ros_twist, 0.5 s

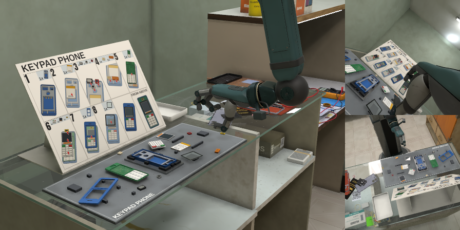R 507 -16 125, 58 -3 -82, 81 -8 58, 32, tips 16 14 112, 16 78 109, 6 44 74. Camera 74 1033 534, 43 -84 -33, -89 -45 -1

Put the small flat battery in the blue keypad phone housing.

twist: {linear: {x: 0.154, y: -0.092, z: -0.084}, angular: {x: 0.17, y: 0.71, z: -0.19}}
gripper: {position: 0.014}
thumb: {thumb_x: 0.003, thumb_y: 0.027, thumb_z: -0.007}
index: {index_x: 0.004, index_y: -0.021, index_z: -0.006}
middle: {middle_x: 0.000, middle_y: 0.000, middle_z: -0.003}
